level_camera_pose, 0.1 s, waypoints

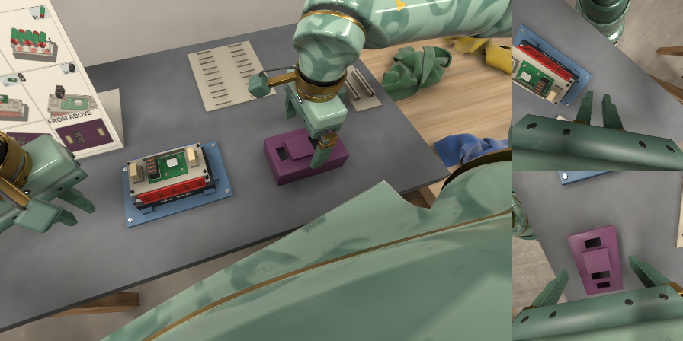R 88 382 276, 1 100 0, -33 0 94, 110. L -261 347 117, 1 100 1, -74 1 -68, 18. Base. Head -29 62. Camera 472, 0 88 47, 100 0 0
R522595319501600500467500594110 L435587279501600501426501432018 B500500500 E500500

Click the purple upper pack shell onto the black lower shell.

R522595319501600500468500595110 L425588270501600499435500424018 E503499
